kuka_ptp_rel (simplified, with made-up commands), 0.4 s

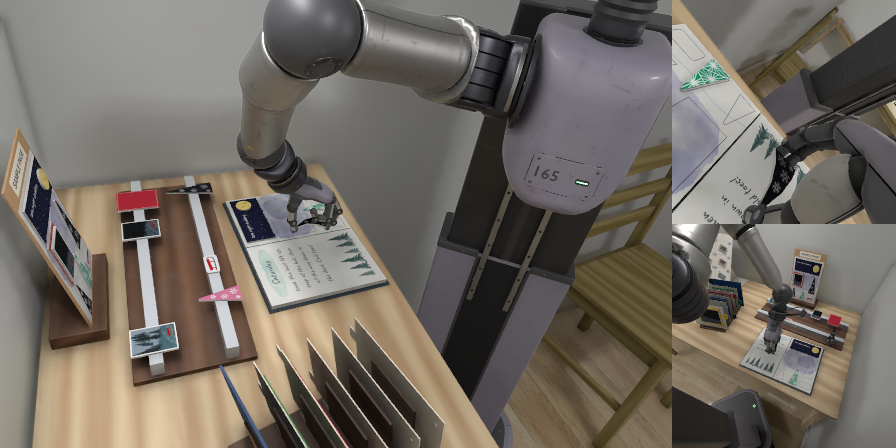R joints 114 24 -53 128 -133 47 -60, 86 -350 69, 1 0 -100, -67 75 0, 45, tips 13 10 105, 20 68 105, 5 68 105, -8 34 55. Torso joints 837. Base. Camera 764 -127 623, -77 -20 -61, -33 94 11

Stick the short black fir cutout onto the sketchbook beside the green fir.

PTP_REL {A1 -1.71, A2 12.71, A3 -0.73, A4 0.69, A5 2.80, A6 -10.35, A7 -11.50}
GRIP(45.2)
